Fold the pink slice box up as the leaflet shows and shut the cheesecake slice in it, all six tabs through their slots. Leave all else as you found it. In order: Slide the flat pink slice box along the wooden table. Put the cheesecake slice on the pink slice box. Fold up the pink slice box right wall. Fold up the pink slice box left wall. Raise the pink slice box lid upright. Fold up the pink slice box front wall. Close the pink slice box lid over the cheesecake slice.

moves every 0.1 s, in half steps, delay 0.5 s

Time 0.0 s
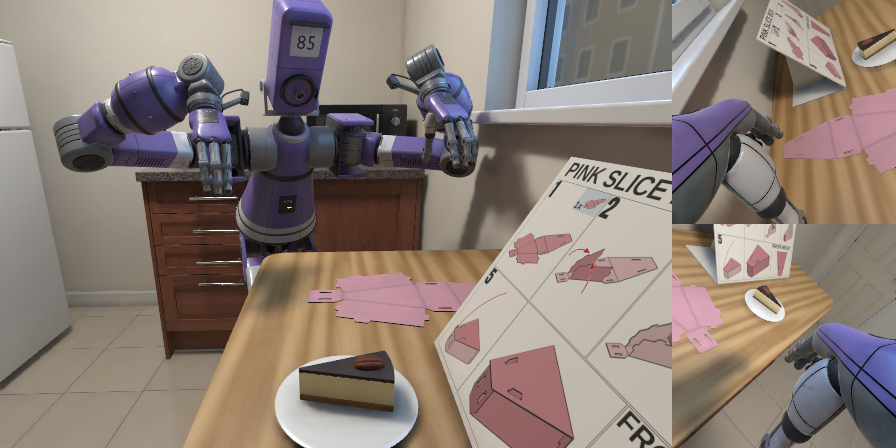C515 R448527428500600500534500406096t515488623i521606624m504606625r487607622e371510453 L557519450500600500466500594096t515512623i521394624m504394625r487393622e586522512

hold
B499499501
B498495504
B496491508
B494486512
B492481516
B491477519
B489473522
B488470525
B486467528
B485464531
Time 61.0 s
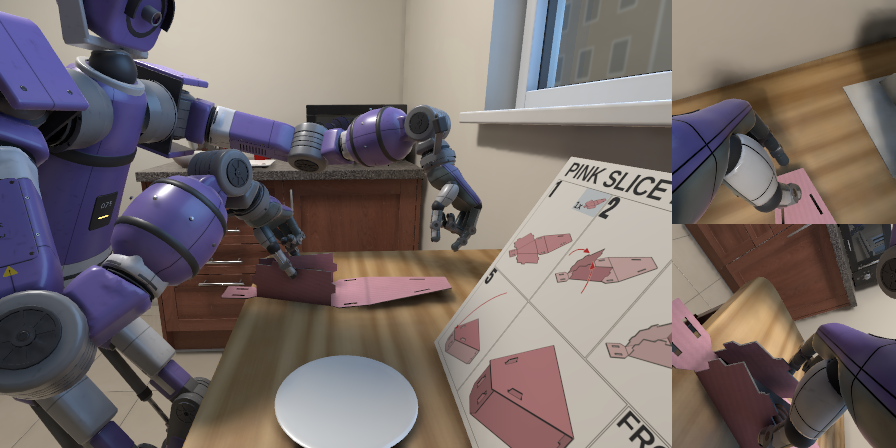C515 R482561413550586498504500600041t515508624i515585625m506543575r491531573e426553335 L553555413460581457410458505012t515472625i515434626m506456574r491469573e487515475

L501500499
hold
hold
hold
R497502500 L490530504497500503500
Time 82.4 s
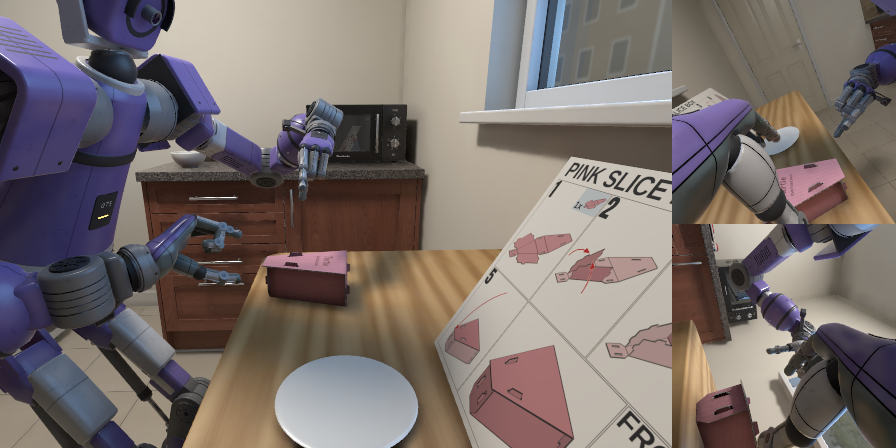C515 R459552398583537542490436576045t515505625i515588625m506543575r490540566e356546330 L485532437483592465491534594071t515512623i515396624m506456574r490460566e452532525

hold
hold
hold
hold
hold
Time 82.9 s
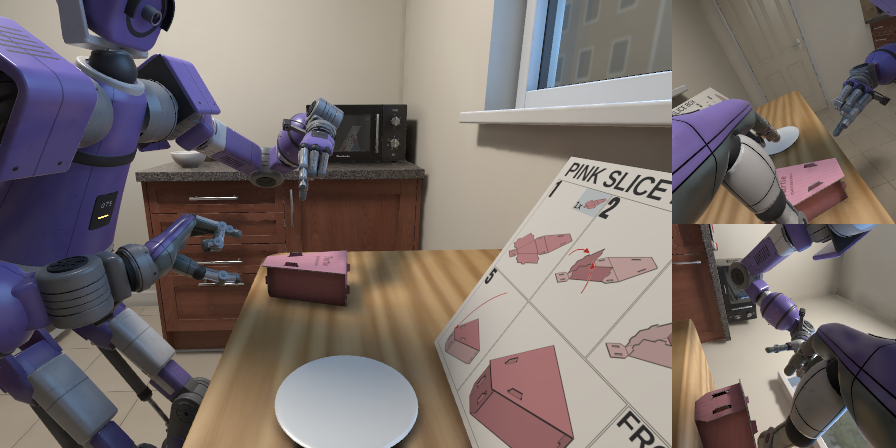C515 R459552398583537542490436576045t515505625i515588625m506543575r490540566e356547330 L485532436483592465491534594071t515512623i515396624m506456574r490460566e452532525

hold
hold
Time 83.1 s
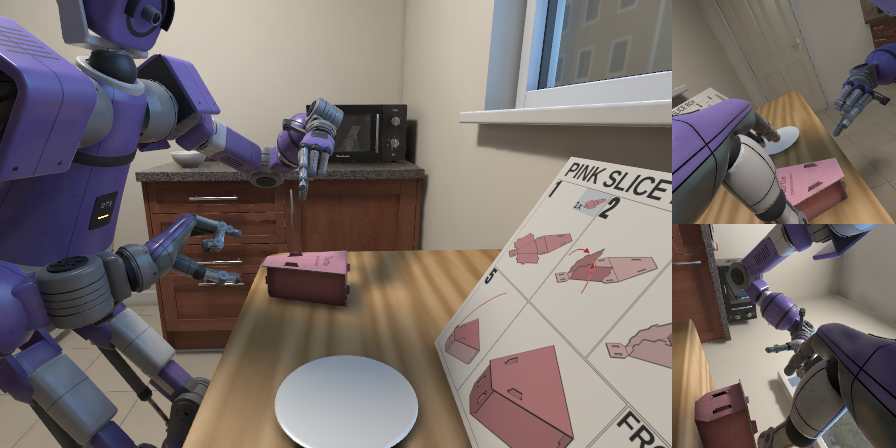C515 R459552398583537542490436576045t515505625i515588625m506543575r490540566e356547330 L485532436483592465491534594071t515512623i515396624m506456574r490460566e452532525

hold
hold
hold
hold
hold
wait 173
done
